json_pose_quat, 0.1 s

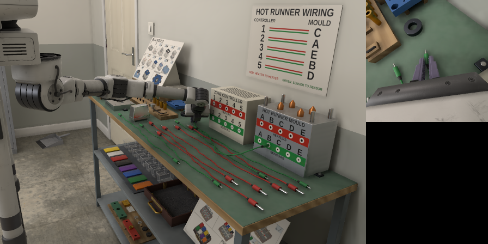R 940 255 16, 28 66 -70, 92 -40 -2, 11. Base. Camera 147 -995 505, 48 82 -32, 87 -50 3
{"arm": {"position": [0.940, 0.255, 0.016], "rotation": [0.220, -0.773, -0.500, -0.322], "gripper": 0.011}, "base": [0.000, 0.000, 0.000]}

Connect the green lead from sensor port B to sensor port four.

{"arm": {"position": [0.939, 0.254, 0.019], "rotation": [0.219, -0.774, -0.500, -0.320], "gripper": 0.000}}
